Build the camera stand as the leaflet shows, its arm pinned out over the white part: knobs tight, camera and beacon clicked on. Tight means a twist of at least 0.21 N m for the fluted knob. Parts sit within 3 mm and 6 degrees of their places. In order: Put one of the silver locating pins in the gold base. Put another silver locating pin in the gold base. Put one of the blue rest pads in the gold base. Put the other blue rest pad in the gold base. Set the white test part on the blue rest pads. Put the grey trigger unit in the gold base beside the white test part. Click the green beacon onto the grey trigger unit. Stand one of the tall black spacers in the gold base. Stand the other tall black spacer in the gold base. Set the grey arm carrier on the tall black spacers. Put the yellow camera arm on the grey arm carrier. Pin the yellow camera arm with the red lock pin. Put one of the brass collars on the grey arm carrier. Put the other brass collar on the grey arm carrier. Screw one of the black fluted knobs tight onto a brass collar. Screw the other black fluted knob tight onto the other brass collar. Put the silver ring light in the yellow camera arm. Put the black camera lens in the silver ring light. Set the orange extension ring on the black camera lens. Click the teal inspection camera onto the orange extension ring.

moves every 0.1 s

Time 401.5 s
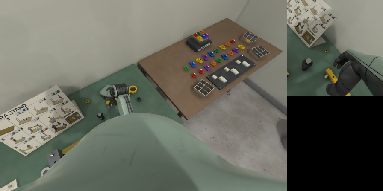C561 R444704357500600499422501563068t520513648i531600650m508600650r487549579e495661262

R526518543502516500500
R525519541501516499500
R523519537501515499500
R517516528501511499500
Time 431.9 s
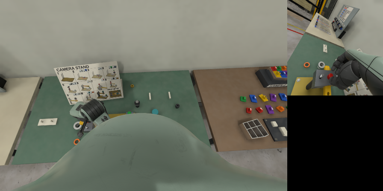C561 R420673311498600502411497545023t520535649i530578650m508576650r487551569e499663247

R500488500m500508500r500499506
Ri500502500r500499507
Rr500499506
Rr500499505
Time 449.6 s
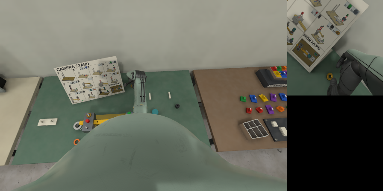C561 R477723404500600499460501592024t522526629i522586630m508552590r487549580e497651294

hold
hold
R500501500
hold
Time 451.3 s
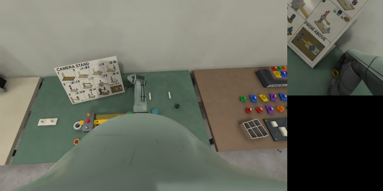C561 R476734405500600500461500592023t522527629i522585630m508552590r487549580e497649298

hold
Rt500501500i500499500
Rt500505500i500495501
hold
Rt500504500i500495500
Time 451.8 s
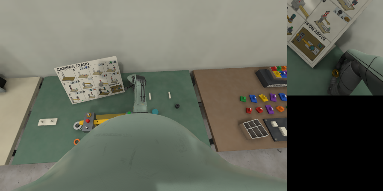C561 R476734405500600500461500592017t522531629i523581631m508552590r487549580e497649298

Ri501495500
Rt500502500i501495500
Rt500502500i501495500
Rt500503500i500498500
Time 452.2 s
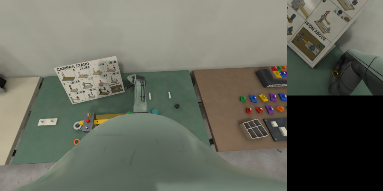C561 R476734405500600500461500592012t522533629i524576631m508552590r487549580e497649298

Rt500500499i500498499
Rt500502498i500496498m500500497r500500497
Rt501503498m500499496r500500496
Ri501496498m500500496
Rt500505499i501494498m500500496r500500497
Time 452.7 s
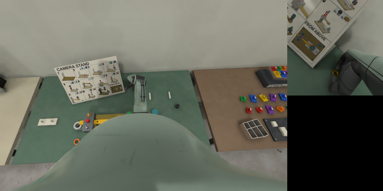C561 R476734405500600500461500592010t523534629i524576631m508552585r487549576e497649298

Rt500503499i501495498m500500496r500500497
Rt500502499i501496499m500500496r500500497
Rt500501499m500500497r500501497
Rm500501498
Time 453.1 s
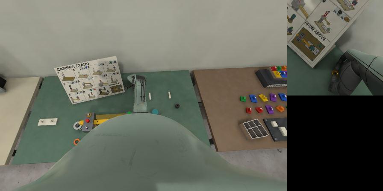C561 R476734405500600500461500592010t523534629i524576631m508552581r487549572e497649298

R500499500m500501500
R499491500r500500501
R497481499500499500500
R489471494500497500500
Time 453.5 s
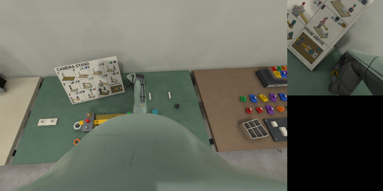C561 R475728404499600500460500592011t523534629i524575631m508553581r487550572e497650296

R481466488500496500500m500500501
R476466484500495500500t499502499
R475470483499495500500t499503499i500496498m500500499r500501499
R479478486499496500500i500495498m500500497r500501498
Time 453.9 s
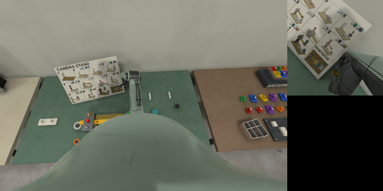C561 R465714398500600501454499589011t522534629i524575631m508553581r487550572e495654288

R486486491499497500500t500504498r500501497
R493494495499498500500i501494497m500501497r500501497
R498498498m500501497
Ri501495498r500501498
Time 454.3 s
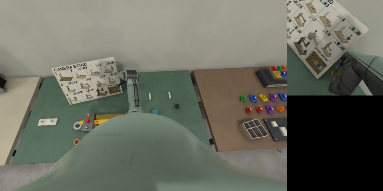C561 R463712396500600500452500587011t522534629i524575631m508554577r487551569e494654286

Rt501502498i501497498m500499500r499500500
Rm500499502r500499501 B499500500
Ri500497499m500499503r500499503 B493500500
Rt499501499m500500503r500499503 B481500500
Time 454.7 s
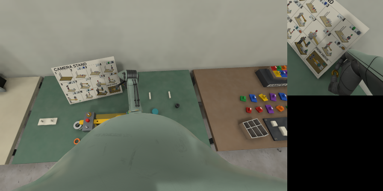C561 R463712395500600500452500587011t523535629i523576631m508553579r486551570e494654286

Rm500500503 B468500499
B458500499
Rr500500501 B451500499
Rm500500501 B448500499
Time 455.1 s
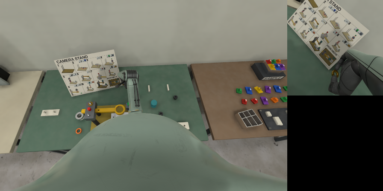C561 R463712396500600500451500587011t522534629i523575631m508553581r486550572e494654290

B450500499
B455500499
B464500499
B475500500
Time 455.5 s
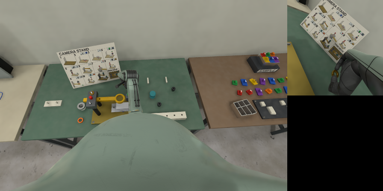C561 R463712396500600500451500587011t522534629i523575631m508553582r486550572e494654289

B488500500
hold
hold
hold
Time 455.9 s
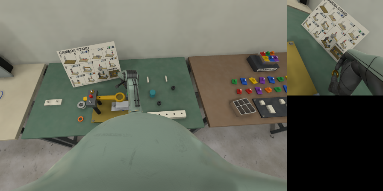C561 R463712395500600500451500587011t522534629i523575631m508553582r486550572e494654285

hold
hold
R493492493500498500500
R485485489500497500500
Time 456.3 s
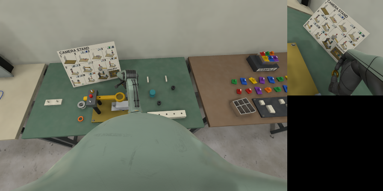C561 R460710394500600500450500587011t522534629i523575631m508553582r486550572e493655286

R478477482500495500500
R473471474500493500500i501496498
R472468468500492500500t500502498m500500499r500500499
R473468466500492500500t500503498i501495498m500500498r500500498
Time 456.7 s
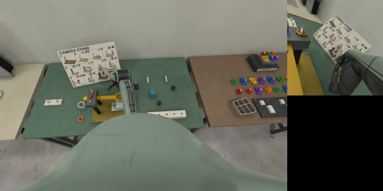C561 R449697382500600501441499581011t522534629i524575631m508553581r486550572e492657279

R474470465499492500500m500500497r500501497
R474472464498492500500t500504498i501494497m500500497r500501497
R473473463499491500500m500501497
R471475462499491500500
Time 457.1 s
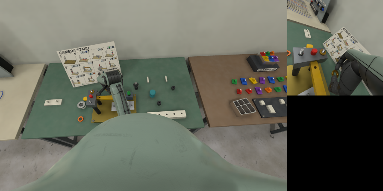C561 R437684366500600502432499573011t522534629i524575631m508554577r486551568e490659272

R469477461499491501500m500501498r500500499
R468479461499491501500
R467483463498491500500
R467488467498492500500
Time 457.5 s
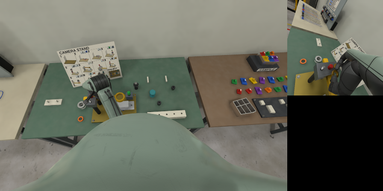C561 R423676349500600501423500564011t522534629i524575631m508554576r486551568e488660268

R474494475499494500500
R483500484499496500500
R492501492
Rt500503498i500496498
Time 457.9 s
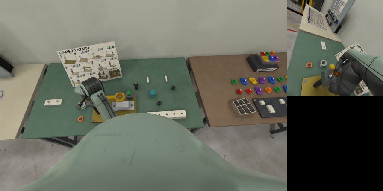C561 R417676343501600500420500560011t522534629i524575631m508554576r486551568e486660267

Rt500501499i500497499m500499502r500500501
Rm500499503r500499503
Rm500499504r500499504
Rm500500503
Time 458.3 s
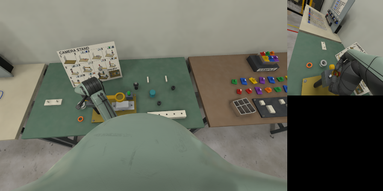C561 R417676343500600500420500560011t522534629i524575631m508553580r486550571e486660267

hold
hold
R500501500
R499503500
R499505499
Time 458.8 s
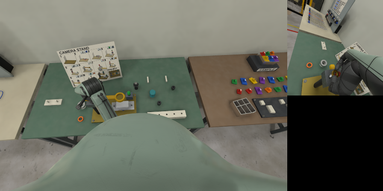C561 R417677343500600500420500560011t522534629i524575631m508553581r486550572e486660266

R499506499m500499501r500499501
R499506499
R499506500500500501500
R500505500
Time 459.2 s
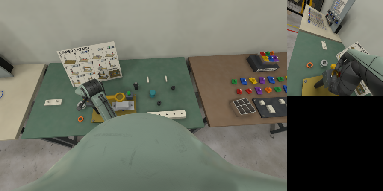C561 R416679343499600500420500560010t522534629i524575631m508552581r486549573e487660265

R501505500
R500506500
R500506500
R500505500
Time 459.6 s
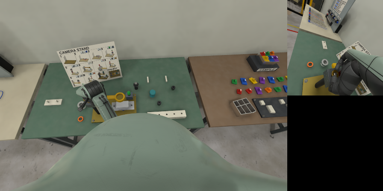C561 R416682343499600500420500560010t522534629i524575631m508552581r486549573e488660264

R500505500
R500505500
R500506500
R500506500
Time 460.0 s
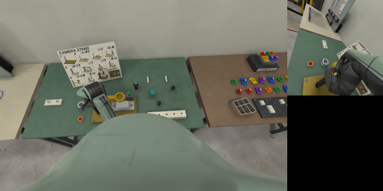C561 R416684343499600500420500560010t522534629i524575631m508552581r486549573e488660264

R500504500
R500502500
hold
hold
R500500500i500498499
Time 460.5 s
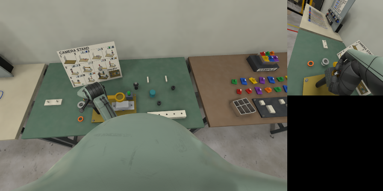C561 R416685343499600500420500560010t522534629i523575631m508552581r486549573e488661263

Rt500500501i500499500
Rt500499500i500501500
R500498500
R500489500t500498500i500502500
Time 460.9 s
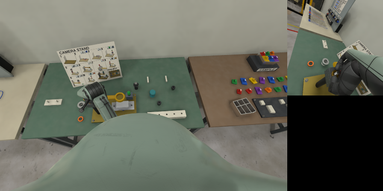C561 R417684343500600500420500560012t522533629i523576631m508552581r486549573e488661263

R500480500t500497500i499504500m500500502r500500501
R499477500t500494500i499507499m500500505r500499504
R499480500t500493499i499508499m500500506r500499505
R500489500t500496500m500500505r500500505
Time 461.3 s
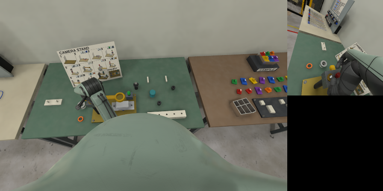C561 R416675343499600500420499560023t522526629i523584630m508552587r486548577e486660266

Rt500499500r500500503
Rm500500502
hold
Ri500500501
Rt501498505i500504507m499500505
Rt501488515i501517517m499503524
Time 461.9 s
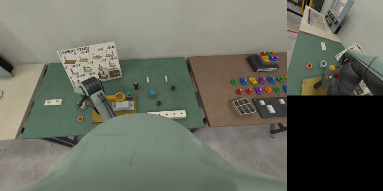C561 R416675343499600500420500560025t522526630i522587633m508552591r486548579e486660267

Rt502473519i503530518m498528549
Rt498467512i504528510m500564551
Rt498475503i507519501m501561531r500500501
Rt496488499i506509499m502543509
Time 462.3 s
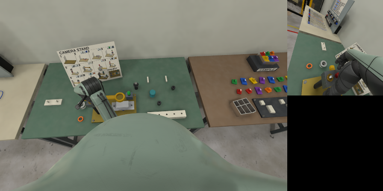C561 R416675343499600500420500560103t522492648i527622650m507607650r486548579e486660267

Rt498495499m501518500
Rm501508500
hold
hold
hold
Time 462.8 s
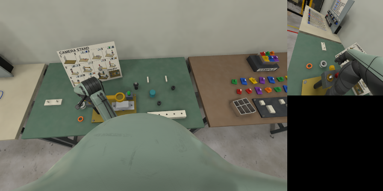C561 R416675343499600500420500560115t520487647i530624650m508625650r486548580e486660267

R509494502t500506501i500499500m500499500
R520489504500501500500t500510501i500495500m500495500
R535490507500502500500t500512501i500493500m500492500
R546493510500502500500t500511500i501494499m500490500
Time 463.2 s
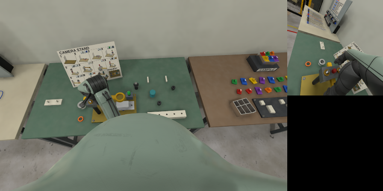C561 R425671345499600500421499561102t520497649i530616652m508621650r486548580e489660267

R552496511500503499500t500510500i501495498m500489500
R553500511t499510500i500494499m500489500
R552503511500502499500t500511500i500493500m500489500
R552506511t500511500i500491500m500490500
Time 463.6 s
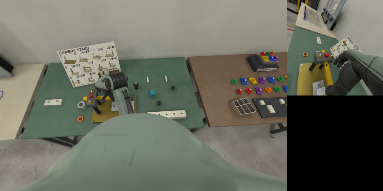C561 R448671350499600501423499564078t519510649i531608650m508606650r486548580e494661265

R552510511499501499500t500504500i500490500m500490500
R552513511t500503500i500489500m500495500
R551516511t500502500i500496500m500495500
R550519510i500496500m500496500
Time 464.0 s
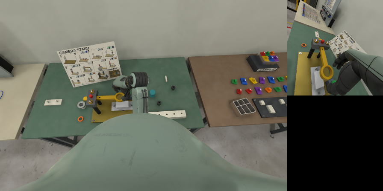C561 R471676354499600500423499564061t520516649i531596650m508597650r486548580e499661264

R548521509t499500500i500499500m500499500
R547523508500499499500t500504499i500496499m500498499r500500498
R547525507t500502500i500499500m500499500r501500500
R547526507500499499500t500503500i500498500m500497500r500500499
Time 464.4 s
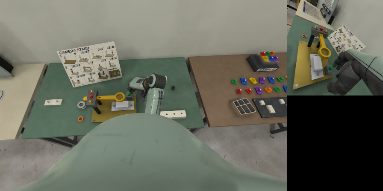C561 R492686358499600500423499563055t519519648i531593650m508594650r487548579e503661264

R546527506500498499500t500499500i500501500m500499500r500500501
R545528505t500499500
R544529505500499499500i500501500m500501500
R544530504500498499500
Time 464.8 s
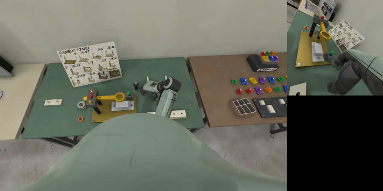C561 R512699360499600500421499562056t519519648i531594650m508593650r487548580e508660268

R542531504500498499500
R538529504
R528524502500499498500
R516517501
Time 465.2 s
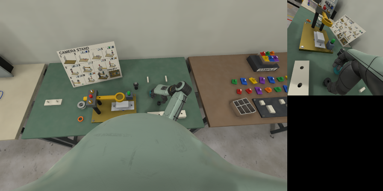C561 R528712362499600500420499560056t519519648i531594650m508594650r487548580e514658273

R506508501
R501502500
hold
hold
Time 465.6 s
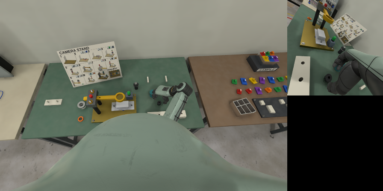C561 R530714362500600500420500559056t519519648i531594650m508594650r487548580e515658274

hold
hold
hold
R500506499t500503500i500497500m500497500
